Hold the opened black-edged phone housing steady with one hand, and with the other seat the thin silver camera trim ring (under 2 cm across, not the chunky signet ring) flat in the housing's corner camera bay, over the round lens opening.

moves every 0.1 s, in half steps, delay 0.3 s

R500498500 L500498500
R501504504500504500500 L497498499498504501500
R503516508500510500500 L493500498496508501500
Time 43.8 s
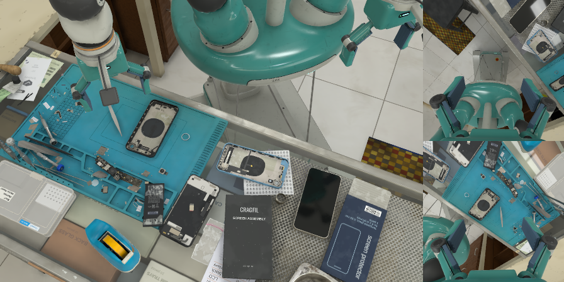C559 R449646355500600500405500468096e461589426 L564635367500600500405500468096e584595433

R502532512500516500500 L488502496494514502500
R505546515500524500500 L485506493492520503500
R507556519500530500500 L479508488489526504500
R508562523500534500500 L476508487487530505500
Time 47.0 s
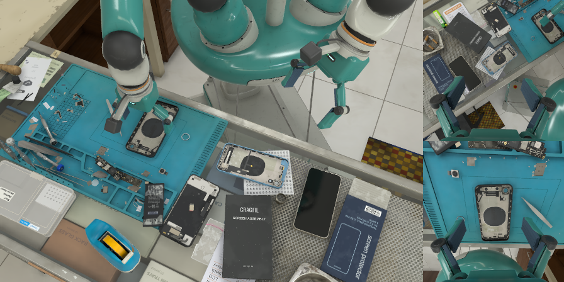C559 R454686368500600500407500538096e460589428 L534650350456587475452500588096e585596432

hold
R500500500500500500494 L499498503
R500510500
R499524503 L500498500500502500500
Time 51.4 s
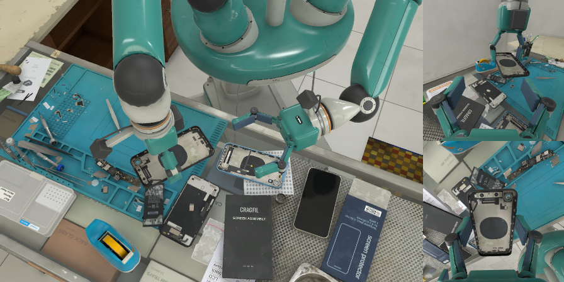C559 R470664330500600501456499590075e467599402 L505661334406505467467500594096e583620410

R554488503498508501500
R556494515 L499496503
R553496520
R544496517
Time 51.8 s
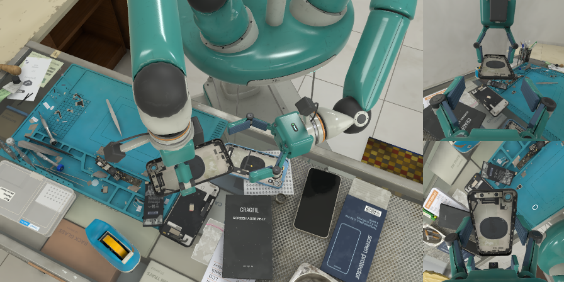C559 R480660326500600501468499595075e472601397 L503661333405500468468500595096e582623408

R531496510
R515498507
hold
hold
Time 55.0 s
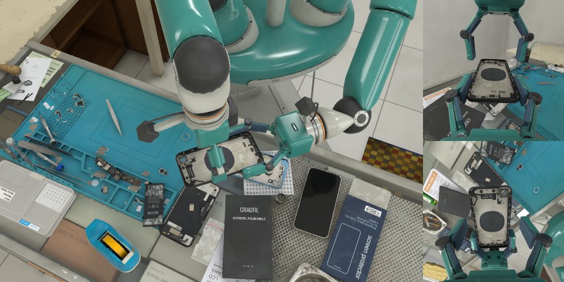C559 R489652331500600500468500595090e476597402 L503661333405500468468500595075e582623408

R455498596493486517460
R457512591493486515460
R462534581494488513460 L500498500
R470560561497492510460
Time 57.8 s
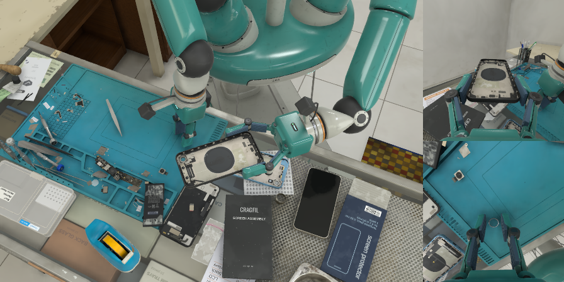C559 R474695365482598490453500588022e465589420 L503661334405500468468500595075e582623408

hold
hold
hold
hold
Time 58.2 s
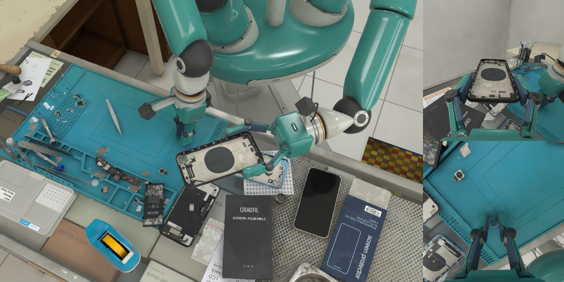C559 R474695365482598490452500588018e465589420 L503661333405500468468500595075e582623408

hold
R498482501
R499462498500502500500
R501440491500508500500
R502426480498516501500
R502414470500522500500
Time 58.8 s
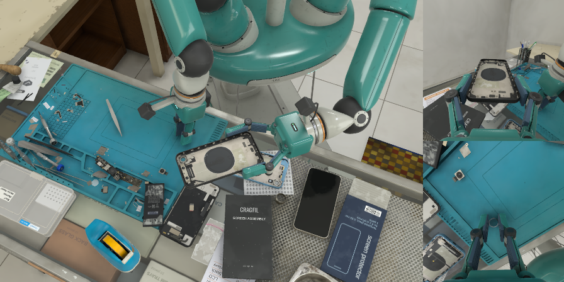C559 R474693365482598490453500588018e465588423 L503661333405500468468500595075e582623408

R504406463500526500500
R505402458500528500500
R503402459501530502500
R502404457501532502500
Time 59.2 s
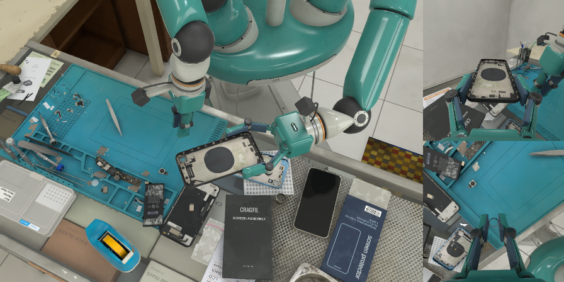C559 R474676359481598492464500593018e466587426 L503661333405500468468500595075e582623408

R505412454500532500500
R506434451500534500500
R506458449499536503500
R503482448499536503500
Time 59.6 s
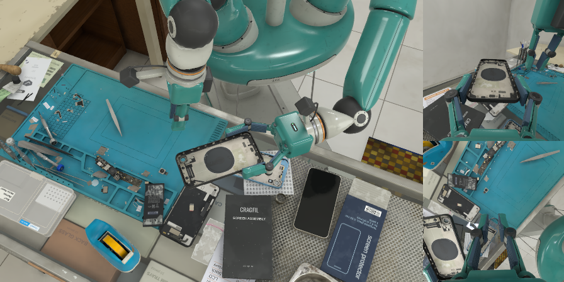C559 R475655350479598497487500599018e469589419 L503661333405500468468500595075e582623408

R503498448498536501500
R503506454498532501500
R503508465500524500500
R502516480500514500500
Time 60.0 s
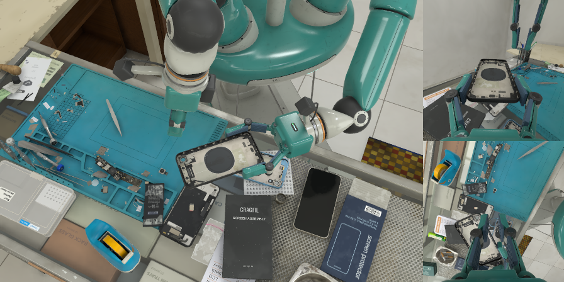C559 R476647339479598502513500599018e474594406 L503661333405500468468500595075e582623408

R500522494
R498514501
R499502503498500501500
hold
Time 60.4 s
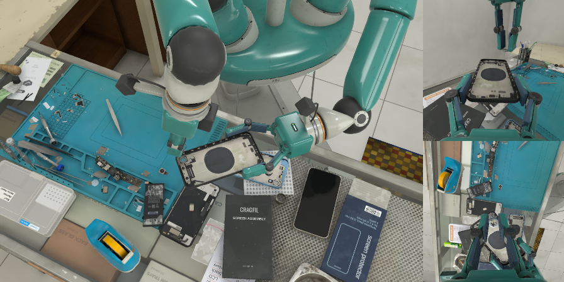C559 R477651332479598506528500596017e476598400 L503661333405500468468500595075e582623408

hold
R500506500
R499514498
R499516496
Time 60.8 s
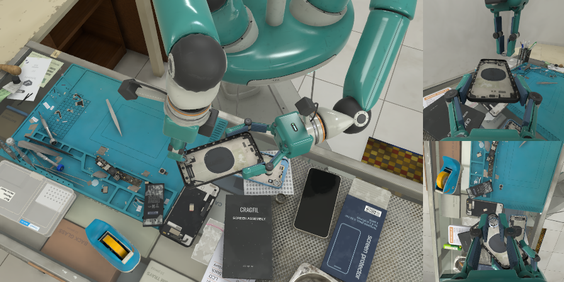C559 R477652332479598505528501596017e476598400 L503661333405500468468500595075e582623408

R499514498498500501500
R500508500
hold
hold
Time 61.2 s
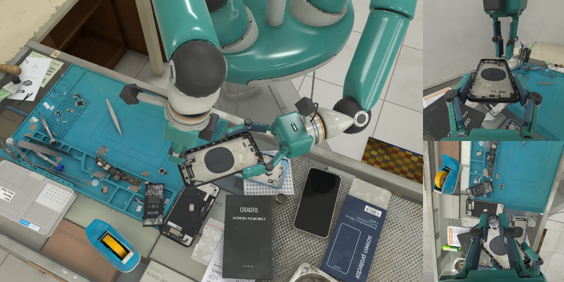C559 R477655332479598505529501596017e475598400 L503661333405500468468500595075e582623408

R501498502500500500510
R501498502500500500506
hold
hold
R501494502
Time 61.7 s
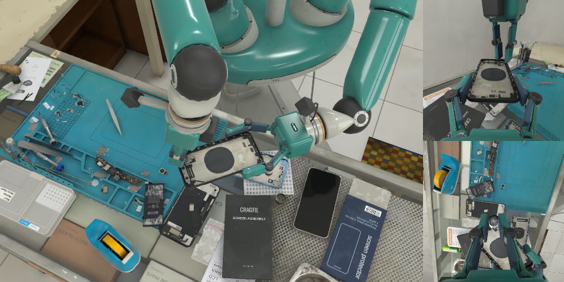C559 R477656332479598505529502596018e475598400 L503661333405500468468500595075e582623408

R501478502
R500464500499498498540
R508468499501488496540
R516480499502478493540
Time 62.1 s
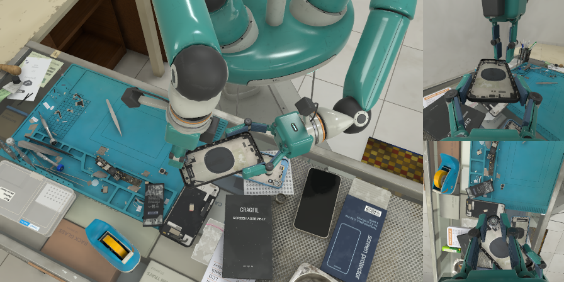C559 R477656332479598505529501596024e476598400 L503661333405500468468500595075e582623408

R520490497501472491540
R524496496501468489540
R527500497501466489535
R527500497500466487500
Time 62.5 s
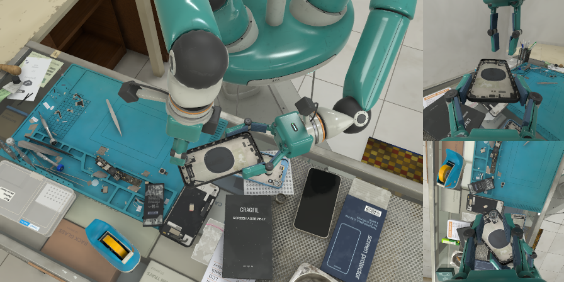C559 R479650331482598503517500599048e476598400 L503661333405500468468500595075e582623408

R524500496502466487500
R524500496502466489500
R522500497501470491500
R518498498499476492500
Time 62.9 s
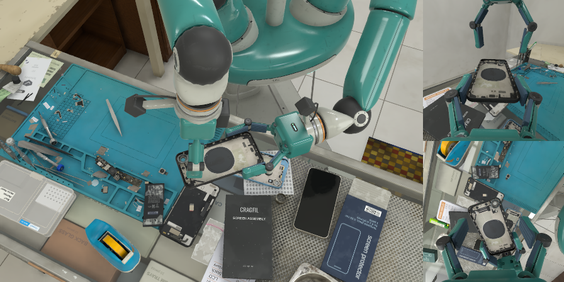C559 R485651330491600500491499600090e476597400 L503661333405500468468500595075e582623408

R513498500500482494500
R507498502501488496500
R504498501
hold
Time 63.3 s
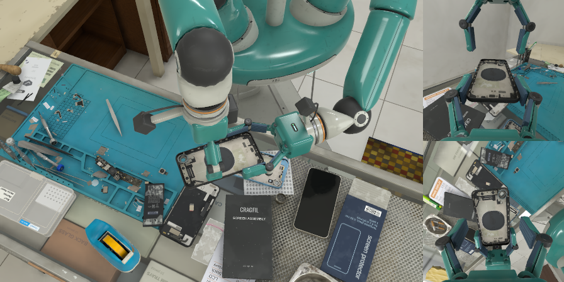C559 R490651329497600499470500595090e477598400 L503661333405500468468500595075e582623408

hold
hold
R494496502498500505460
R489496504495500510460
R481496507493500517460
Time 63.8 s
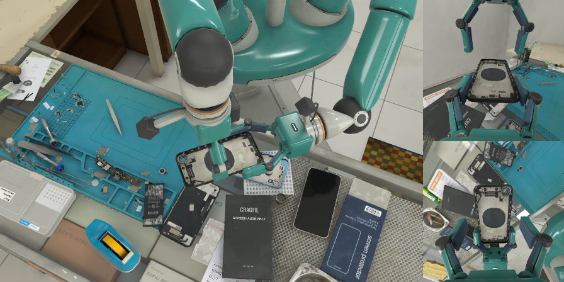C559 R490651329499600499467500594090e477598400 L503661333405500468468500595075e582623408

R475496507493500522500
R473498507490500527460
R473496507489500529460
R472496510489500529500
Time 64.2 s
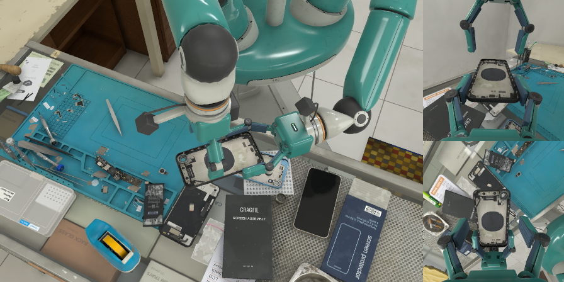C559 R487651330489599496467500594076e477596402 L503661333405500468468500595075e582623408

R471496508490502527500
R475498507491502522500
R483502506493500517500
R491510503498500511500
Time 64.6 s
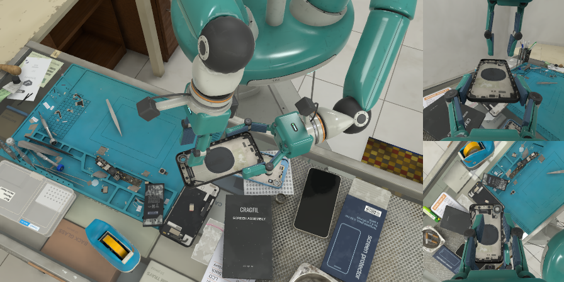C559 R481651331468594488467501594030e477593407 L503661333405500468468500595075e582623408

R497518503499500504500
R499514503
hold
hold
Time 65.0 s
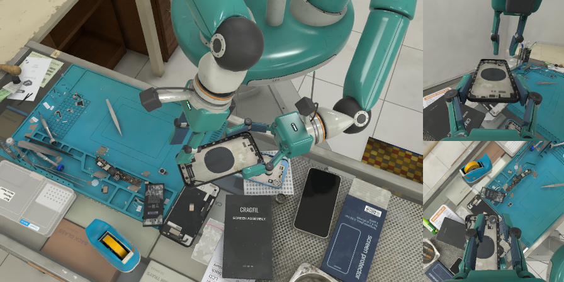C559 R478653332458589485467500594030e477593407 L503661333405500468468500595075e582623408

hold
R500502500
R498508501
R499510503
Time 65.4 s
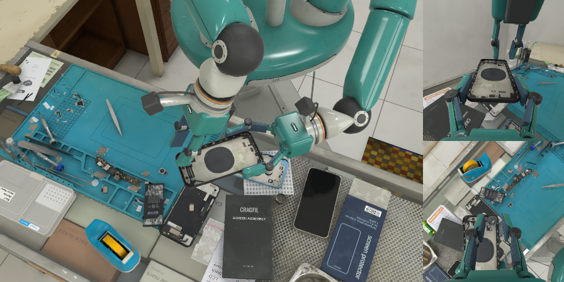C559 R478654332458589485467500594030e477593408 L503661333405500468468500595075e582623408

R501508502
R501504502
R499500503501502497500
hold
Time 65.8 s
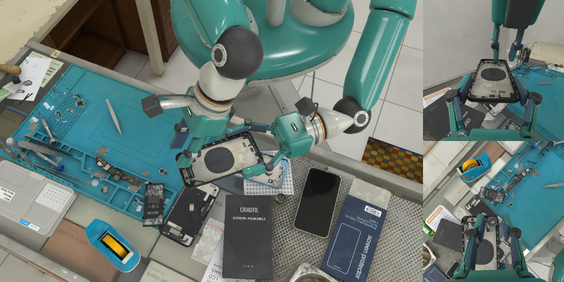C559 R478657332458589485467500594030e476593407 L503661333405500468468500595075e582623408

R501498502500500500500
R501498502
hold
hold
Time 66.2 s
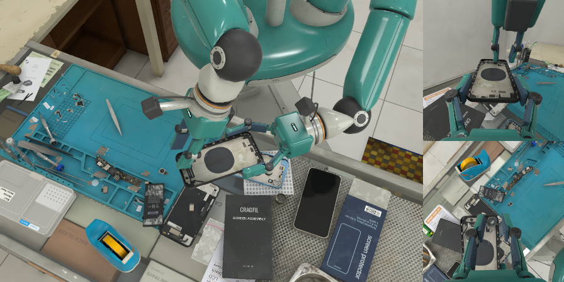C559 R478657332459590486468500595030e476593407 L503661333405500468468500595075e582623408

R498496505
hold
R498498505
hold
R499498504
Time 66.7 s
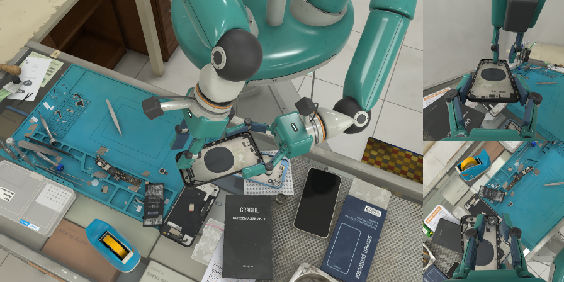C559 R478657332459590485468500595030e476593407 L503661334405500469469500595075e582623408

hold
hold
R499496503
hold
hold
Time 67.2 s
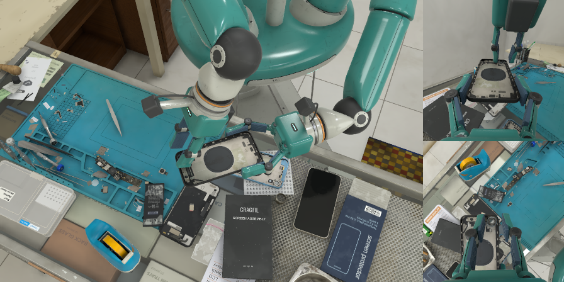C559 R478657333459590485468501595031e476593408 L503661334405500469469500595075e582623408

R500498500
hold
R499496498
R499496498
R500496500
R500494500
R498494501
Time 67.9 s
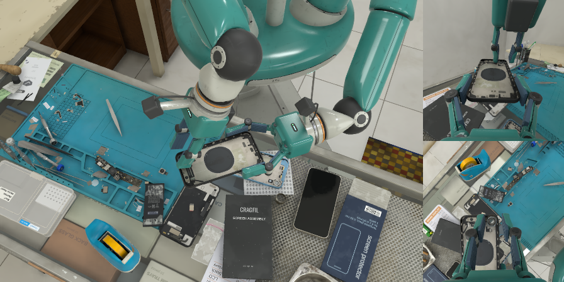C559 R478657332458590486468500595030e476593407 L503661333405500468468500595075e582623408

R496496501
hold
hold
hold
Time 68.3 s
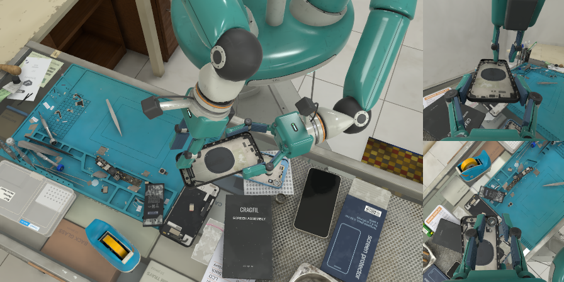C559 R477657332458590486468500595030e476593407 L503661333405500468468500595075e582623408

hold
R499498503
R498498505
hold
R499496504
hold
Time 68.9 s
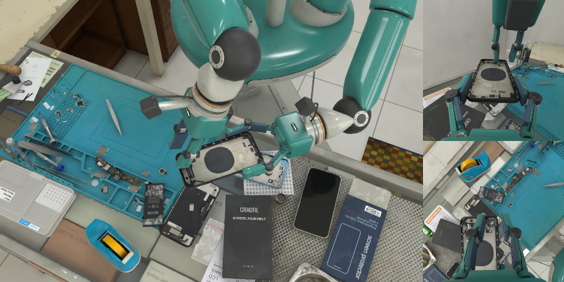C559 R477657332458590486468500595030e476593407 L503661333405500468468500595075e582623408

hold
hold
R500482500
R502468499501500497540
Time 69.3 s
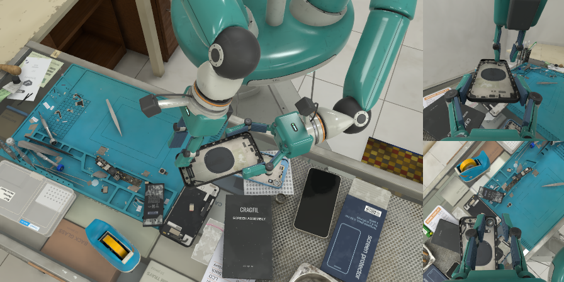C559 R477657333458590486468500595030e476593408 L503661333405500468468500595075e582623408

R510470499503500490540
R520480497506500481540
R528490495509500476540
R531496491509500471540
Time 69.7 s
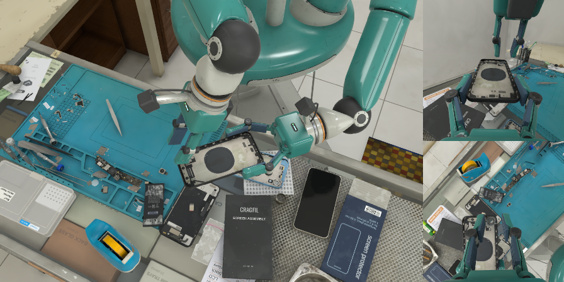C559 R478652332461591486468500595037e476593408 L503661333405500468468500595075e582623408

R531498491510500469500
R532500493510500469500
R528500495510500473500
R521498495507500478500
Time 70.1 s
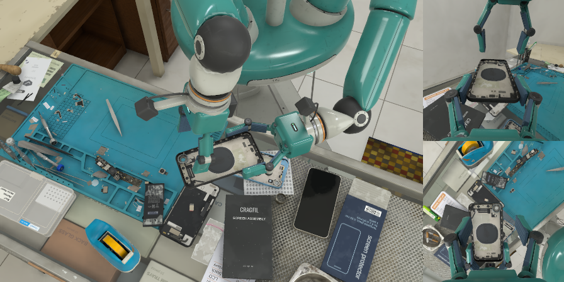C559 R485651330481598493468500595089e477595404 L503661333405500468468500595075e582623408

R516498497506500485500
R510498499503500490500
hold
hold
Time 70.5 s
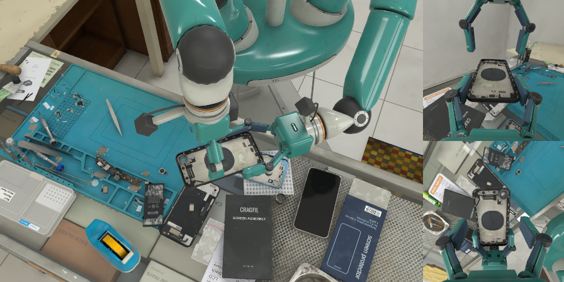C559 R490651329498600499468500595089e477598400 L503661333405500468468500595075e582623408

hold
R501508502
R501522502
R499530503
R499530503500498500500
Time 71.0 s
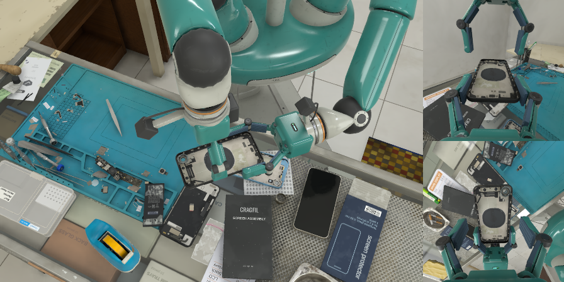C559 R490652329500600499468500595089e476598400 L503661333405500468468500595075e582623408

R500524500
R500518500
hold
R499500503
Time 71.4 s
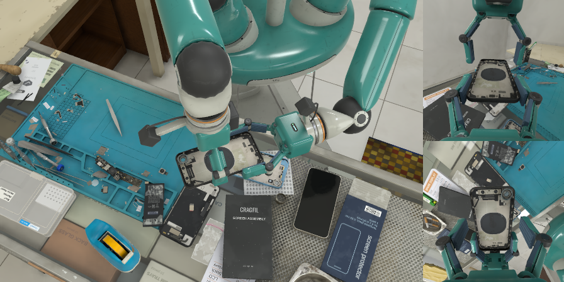C559 R490658329500600500467500594089e476598400 L503661333405500468468500595075e582623408

hold
R501498502500500500460
R500496500500500500460
R500496500500500500460
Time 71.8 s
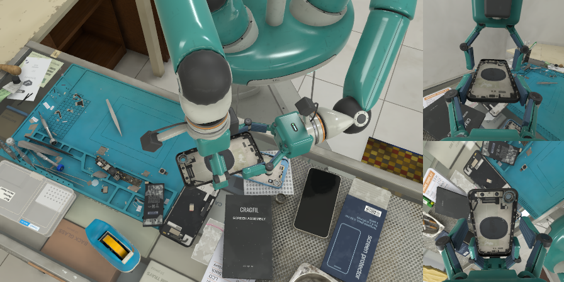C559 R490661329500600500467500594089e475598400 L503661333405500468468500595075e582623408

hold
R499498503500500500460
R499498503498500501460
R499498503498500501490
R501498502500500500490
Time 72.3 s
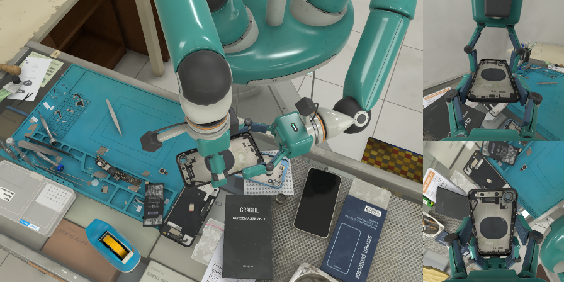C559 R490660329500600500467500594075e476598399 L503662333405500468468500595075e582623408

R500498500500500500490
hold
hold
hold
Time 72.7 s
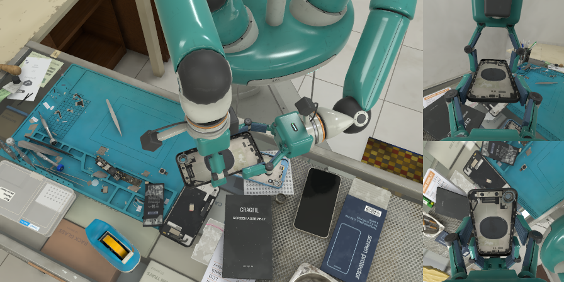C559 R490660329500600500467500594075e476598400 L503662333405500468468500595075e582623408

hold
hold
L499496503500500500521
hold
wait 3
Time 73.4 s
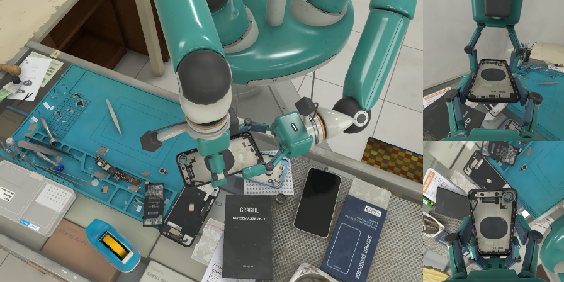C559 R490661329499600500467500594075e475598400 L503661333405500468468500595082e582623408

hold
R491496499
R474496492
R453498487
R437500484500498500500 L500498500
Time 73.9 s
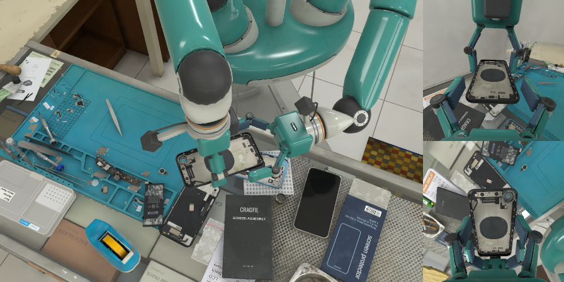C559 R490661329499600499467500594075e475598400 L503661334405500468468500595096e582623408

R434506498500490500500
R440516523500480500500
R452522546500472500500
R463524557501468502500
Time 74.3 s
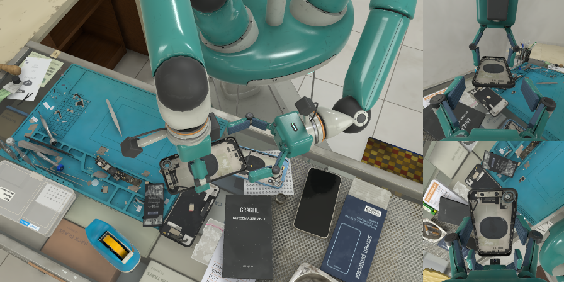C559 R479661326500600500466500594075e471600398 L503661333405500468468500595096e582623408

R468526562501466502500
R469528564500466500500
R469526564500468500500
R469526564500468500500
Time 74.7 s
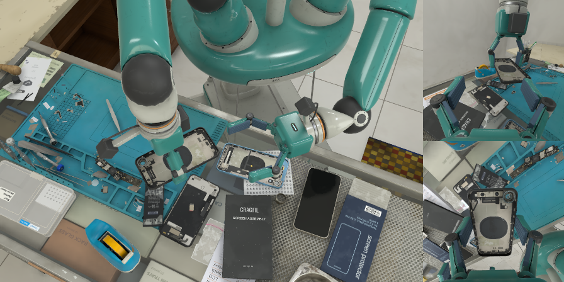C559 R469667336499600499446500584075e465595409 L503661333405500468468500595096e582623408

R471528563502466499500
R471528563503466501500
R469526564501466502500
R469526564500466500500
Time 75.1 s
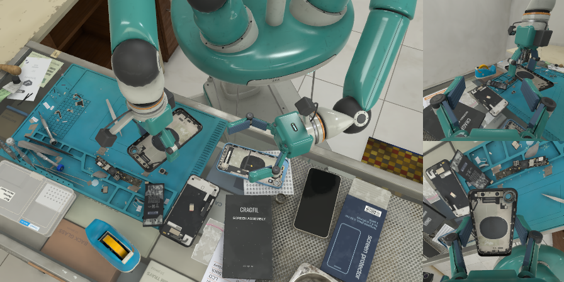C559 R463674350500600499426501567075e462591420 L503661333405500468468500595096e582623408

R473532556502470499500
R479544543502478499500
R488550527500486500500
R496552512
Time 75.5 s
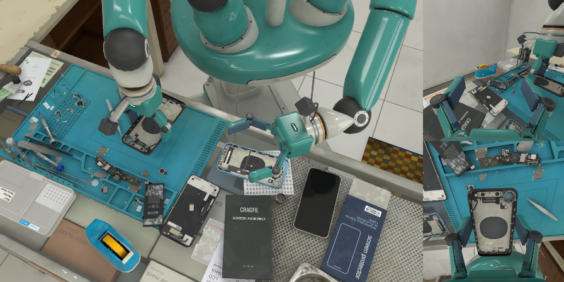C559 R456681364500600499411500546075e460588428 L503661333405500468468500595096e582623408

R499542504501498502500
R501528502
R500518500
R498514501
